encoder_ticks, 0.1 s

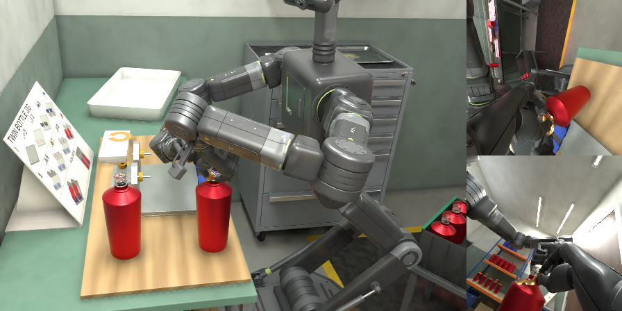R joints 75 9 -90 78 18 46 61, 382 222 217, -32 90 -29, -5 29 96, 0, tips 15 39 124, 16 52 125, 7 44 72, -10 41 64, -21 40 57. L joints 107 65 -90 96 134 -109 -172, 383 283 226, 11 -67 -74, 91 -22 34, 4, tips 15 -36 123, 16 -66 125, 7 -44 70, -10 -40 63, -21 -39 57. Torso joints 248. Base. Camera 554 1194 762, -21 -86 -46, -98 21 5
2900,2152,1028,2934,2255,2572,2743,0,15,39,124,16,52,125,7,44,72,-10,41,64,-21,40,57,3266,2793,1022,3140,3572,806,94,4,15,-36,123,16,-66,125,7,-44,70,-10,-40,63,-21,-39,57,248,0,0,2048

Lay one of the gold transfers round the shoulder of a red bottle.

2900,2150,1029,2936,2255,2568,2742,0,15,40,124,16,52,125,7,44,71,-10,40,63,-21,40,58,3265,2796,1022,3142,3571,805,93,4,15,-35,123,16,-66,125,7,-44,70,-10,-40,63,-21,-39,57,248,0,0,2048
